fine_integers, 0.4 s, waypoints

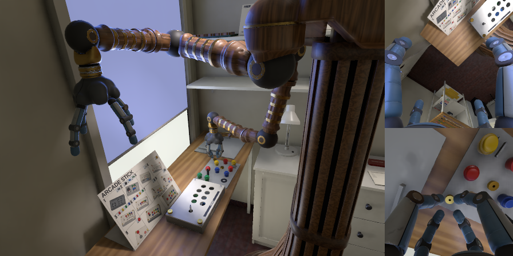R 537 -371 909, 0 0 -100, 28 96 0, 35, tips 0 -28 179, 27 0 179, 1 27 178, -28 0 179. L 526 486 1450, 0 0 -100, 0 -100 0, 195, tips 0 110 179, 110 0 179, 0 -110 179, -110 0 179. Base. Camera -27 914 1722, 45 -80 -39, -88 -47 -7
53655,-37056,90913,4466,31096,-11,3489,0,-2756,17924,2728,13,17892,52,2692,17847,-2788,-36,17941,52612,48644,144971,-31407,7,27,19540,0,10978,17881,10985,0,17878,0,-10985,17877,-10986,0,17877,0,0,0

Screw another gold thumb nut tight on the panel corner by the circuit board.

53601,-36902,87491,4476,31092,-10,3523,0,-2756,17928,2770,40,17880,48,2719,17858,-2859,10,17926,52626,48631,144965,-31406,8,14,19540,0,10979,17881,10986,0,17877,0,-10987,17877,-10986,0,17877,-5,3,2
